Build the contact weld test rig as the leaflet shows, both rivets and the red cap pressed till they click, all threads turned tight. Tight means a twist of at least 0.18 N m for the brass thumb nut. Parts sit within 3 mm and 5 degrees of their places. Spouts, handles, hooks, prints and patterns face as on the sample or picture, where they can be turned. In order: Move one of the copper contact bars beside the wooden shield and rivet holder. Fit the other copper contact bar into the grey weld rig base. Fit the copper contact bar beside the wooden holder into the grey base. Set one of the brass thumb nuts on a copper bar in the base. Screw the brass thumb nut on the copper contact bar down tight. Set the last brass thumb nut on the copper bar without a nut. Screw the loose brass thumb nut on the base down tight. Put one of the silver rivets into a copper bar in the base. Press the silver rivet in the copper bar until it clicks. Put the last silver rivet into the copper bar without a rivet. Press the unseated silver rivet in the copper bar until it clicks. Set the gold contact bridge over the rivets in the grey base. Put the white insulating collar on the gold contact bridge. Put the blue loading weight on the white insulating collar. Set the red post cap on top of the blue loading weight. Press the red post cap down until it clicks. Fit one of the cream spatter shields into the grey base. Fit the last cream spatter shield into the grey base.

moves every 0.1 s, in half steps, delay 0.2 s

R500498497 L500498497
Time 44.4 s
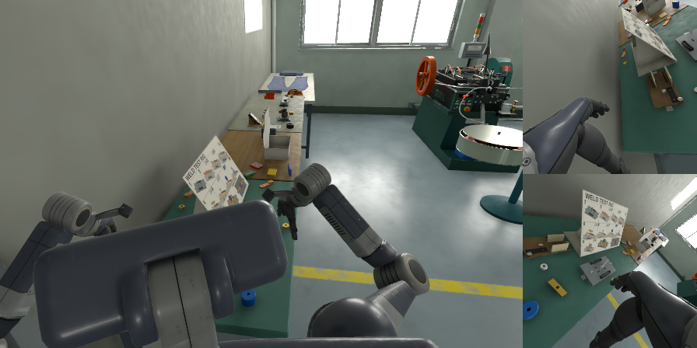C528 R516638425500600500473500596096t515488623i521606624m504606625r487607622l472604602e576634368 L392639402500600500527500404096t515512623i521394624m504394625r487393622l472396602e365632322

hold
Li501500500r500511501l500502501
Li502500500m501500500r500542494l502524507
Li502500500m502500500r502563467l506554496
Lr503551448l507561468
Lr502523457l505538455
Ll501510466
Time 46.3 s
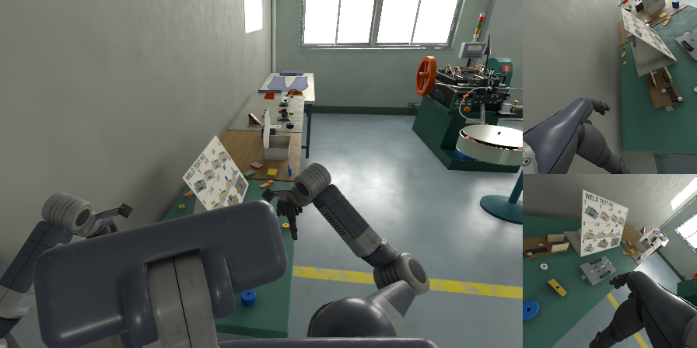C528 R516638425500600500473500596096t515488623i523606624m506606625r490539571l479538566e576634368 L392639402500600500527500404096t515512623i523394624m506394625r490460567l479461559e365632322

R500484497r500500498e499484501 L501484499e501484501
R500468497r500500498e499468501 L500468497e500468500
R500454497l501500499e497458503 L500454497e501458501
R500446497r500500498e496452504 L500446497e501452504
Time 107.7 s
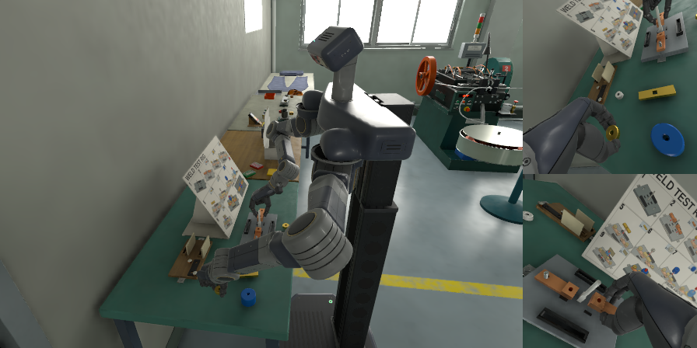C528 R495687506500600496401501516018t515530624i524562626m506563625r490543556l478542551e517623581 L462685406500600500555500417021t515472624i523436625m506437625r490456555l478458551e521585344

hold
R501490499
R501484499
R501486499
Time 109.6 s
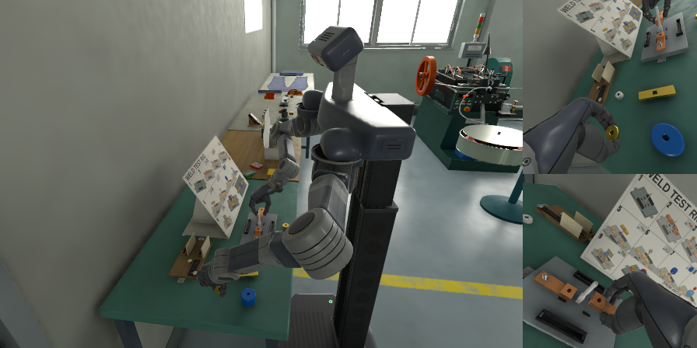C528 R494685507499600495401500516018t515530625i524562626m506563625r490543556l478542551e521623583 L462685406500600500555500417021t515472624i523436625m506437625r490456555l478458551e521585344

hold
R500498500 L500498500
R496498499 L497498497 B498499499
R491498494 L493498493 B495498498
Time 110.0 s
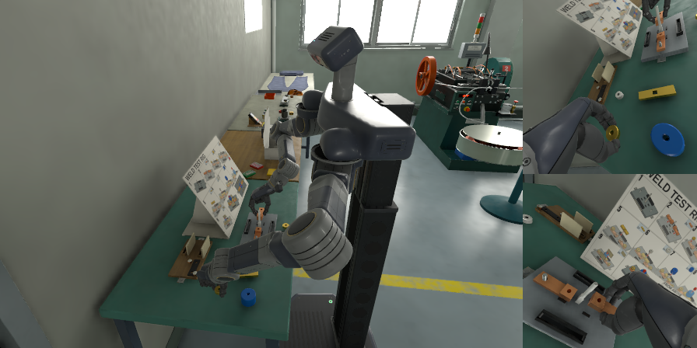C528 R494685507499600495401500516018t515530625i524562626m506563625r490543556l478542551e521623583 L462685406500600500555500417020t515472624i523436625m506437625r490456555l478458551e521585344

R486498492500498500500 L490498490 B492497497
R481498490 L489498489500498500500 B490497496
R477498489 L484498487 B488496495
R473498488500498500500 L480498486499498501500 B487496495
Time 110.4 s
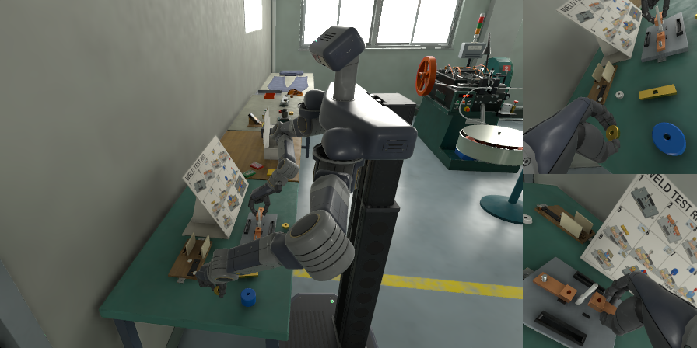C528 R494685507499600496401500516018t515530625i524562626m506563625r490543556l478542551e523624583 L462685406500600500555500416020t515472624i523436625m506437625r490456555l478458551e522586345

R472500486500496500500 L477498483499498501500e492504503 B487495495
R470498485 L477498483500498500500e492504503 B487495494
R469498486500498503500 L477498483500498500500 B486495494
R473498488 L480498486500498500500 B487496495
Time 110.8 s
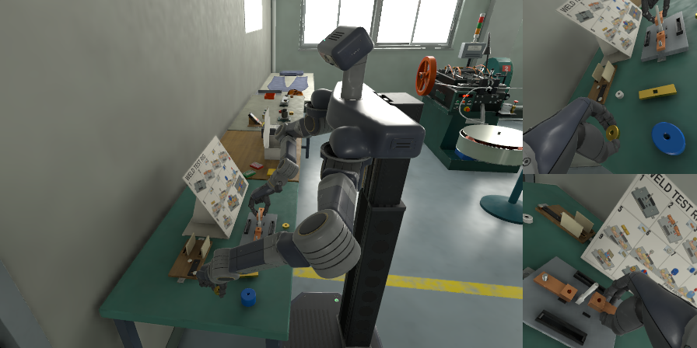C528 R494685507500600496401500515018t515530625i524562626m506563625r490543556l478542551e527626583 L462685406500600500555500417020t515472624i523436625m506437625r490456555l478458551e525588347

R477498489499498501500i498487495 L484498485500498500500 B489496496
R480498489 L487500487500498500500 B490497496
R483498492 L486500492 B492497497
R491498494500498500500 L493498496 B495498498
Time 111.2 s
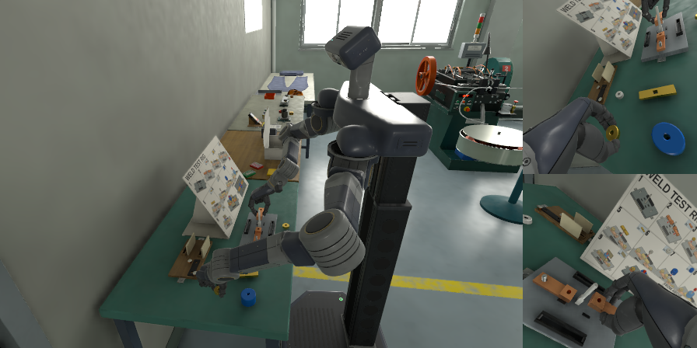C528 R494685507499600495401499516017t515530625i525562626m506563625r490543556l478542551e532628583 L462685406500600500555500417020t515472624i523436625m506437625r490456555l478458551e528590350

R496498499 L497498497
hold
R500498500
hold
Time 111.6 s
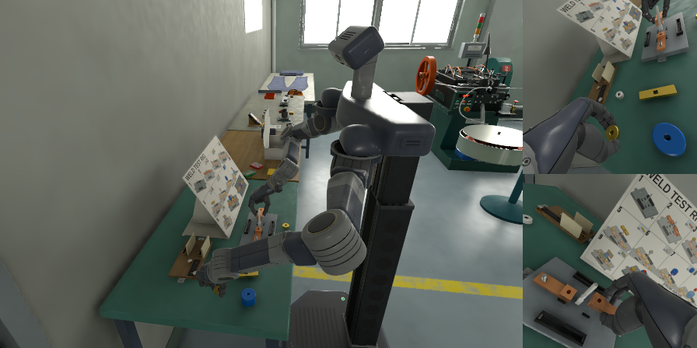C528 R494685507499600495401500515017t515530625i525562625m506562625r490543556l478542551e534629583 L462685406500600500555500416020t515472624i523436625m506437625r490456555l478458551e530591352

hold
hold
hold
hold
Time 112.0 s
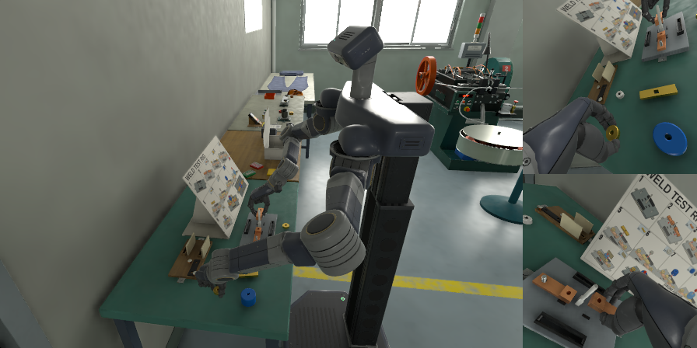C528 R493685506499600495401500515017t515530625i525562625m506562625r490543556l478542551e533629583 L461685406500600500555500416020t515472624i523436625m506437625r490456555l478458551e530591351

R507500501501502499500
R513502504503504497500
R511502503
R504504501
R501508501
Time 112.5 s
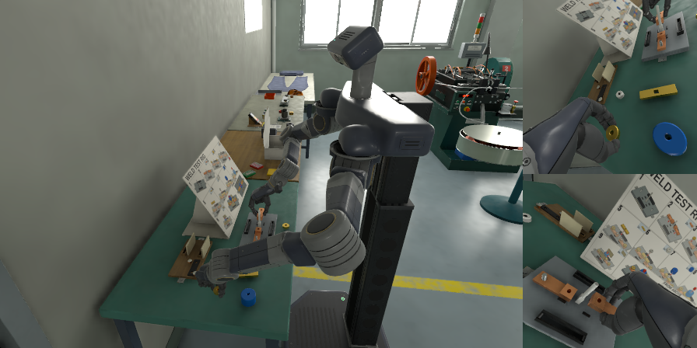C528 R495686507500600497401501517017t515530625i525562625m506563625r490543556l478542551e533629582 L461685406500600500555500416020t515472624i523436625m506437625r490456555l478458551e530591351

R501510501
R503506500
R503502500
hold
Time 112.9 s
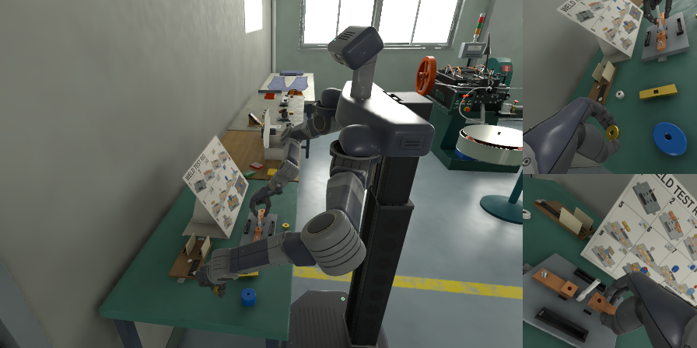C528 R495688507500600497401501517017t515530625i525562625m506563625r490543556l478542551e534630582 L461685406500600500555500416020t515472624i523436625m506437625r490456555l478458551e530591351

hold
R501506501
R501514501
R501518501
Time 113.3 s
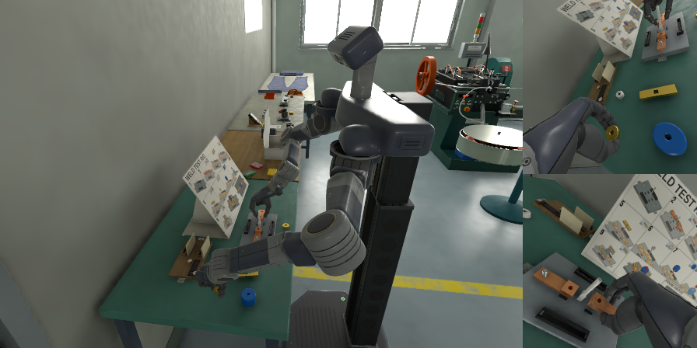C528 R495688507500600497401501517017t515530625i525562625m506563625r490543556l478542551e534630582 L461685406500600500555500416020t515472624i523436625m506437625r490456555l478458551e530591351

R501516501
R504514501
R504510501
R501504501
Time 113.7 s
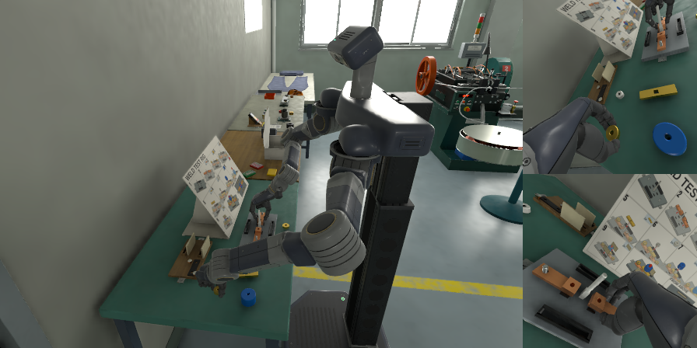C528 R495692507500600497401501517017t515530625i525562625m506563625r490543556l478542551e534631582 L461685406500600500555500416020t515472624i523436625m506437625r490456555l478458551e530591351

hold
Lt503480494
hold
hold
Le513522496
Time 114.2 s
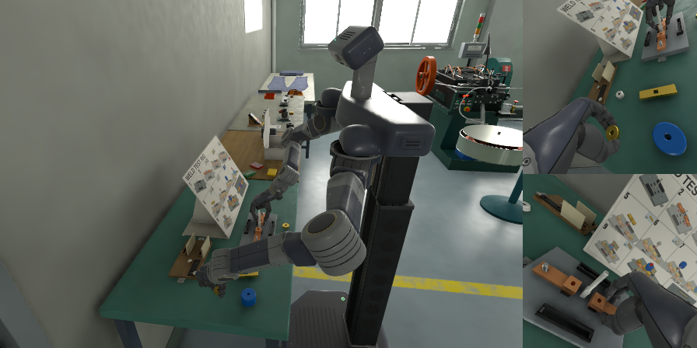C528 R495693507500600497401501517017t515530625i525562625m506562625r490543556l478542551e535631581 L462685406500600500555500416020t515472624i523436625m506437625r490456555l478458551e530591351

Le527552493
Rt504522493i497487496m500492497 Le534566494
Le531568500
L501498501e533572504
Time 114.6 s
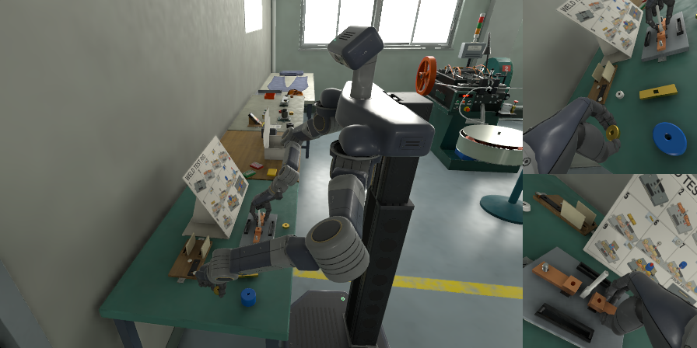C528 R495693507500600497401501517018t515529625i525562625m506562625r490543556l478542551e535631581 L461685406500600500555500416020t516472624i523436625m506437625r490456555l478458551e533596350

Le531576511
Le530580518
Le527580524
Le523580531
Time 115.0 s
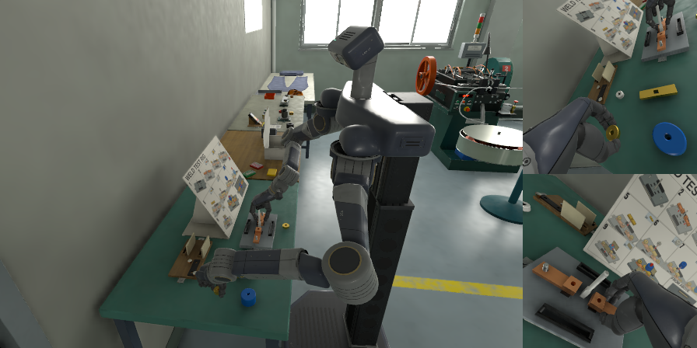C528 R495693507500600497401501517018t516529625i524562626m506562625r490543556l478542551e535631581 L462685406500600500555500416020t516472624i523436625m506437625r490456555l478458551e540612351

Le520580539
Le515578548
L501498501e511572552
Le505556544
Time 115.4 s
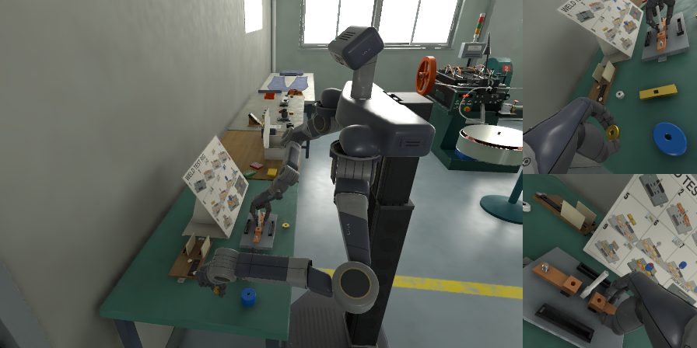C528 R495693507500600497401501517018t516529625i524562626m506562625r490543556l478542551e535631581 L462685406500600500555500417020t516472624i523436625m506437625r490456555l478458551e546629358

hold
L501498501
Lt501480494i499511496m499508497
hold
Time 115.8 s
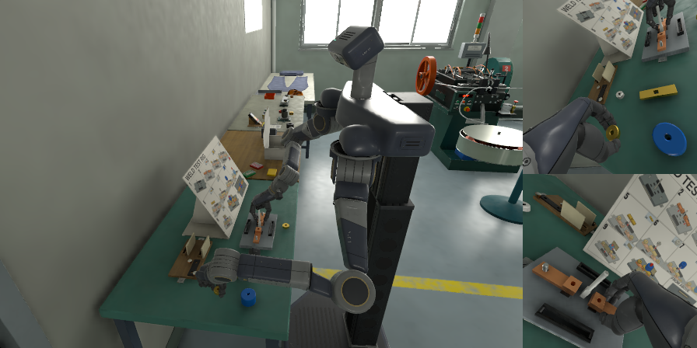C528 R495693507500600497401500517018t516529625i524562626m506562625r490543556l478542551e535632581 L462685406500600500555500417020t516472624i523436625m506437625r490456555l478458551e548641366

Rt502520494i498488496m500493497
Rt501509498i499495498m500497499 L503498506500498500500
Rt500499500i500501500m500501500 L506496511500496500500
Rt500498500i500502500m500502500 L512492522500494500500
